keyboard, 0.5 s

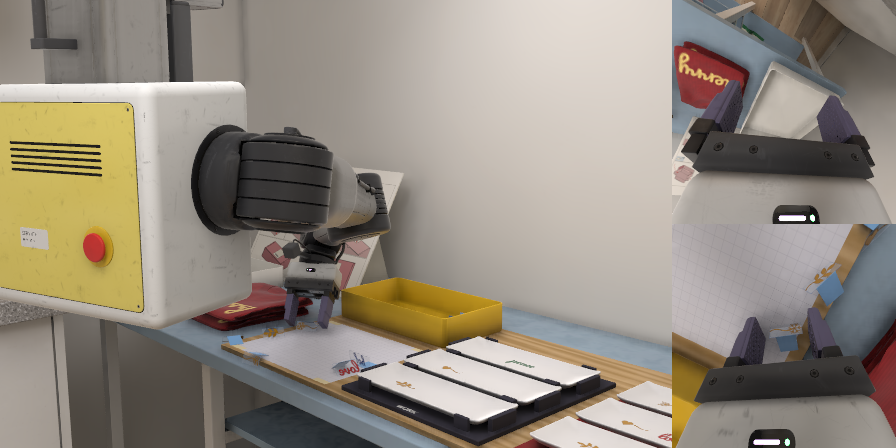R -61 443 1538, -17 81 -56, -96 0 29, 54. L -444 239 1647, 0 100 0, -85 0 53, 94. Base. Camera 475, 0 17 99, 100 1 0

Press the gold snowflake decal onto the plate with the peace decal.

R> d2 r12 s2 x17
